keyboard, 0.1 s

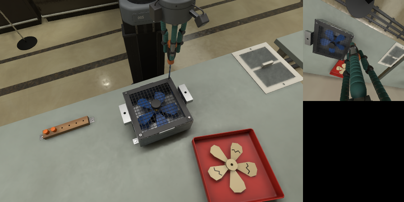R 53 432 449, 0 100 0, 5 0 100, 33. Base. Camera 687, -4 86 50, 100 4 0

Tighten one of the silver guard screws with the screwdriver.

> w1 q13 x9
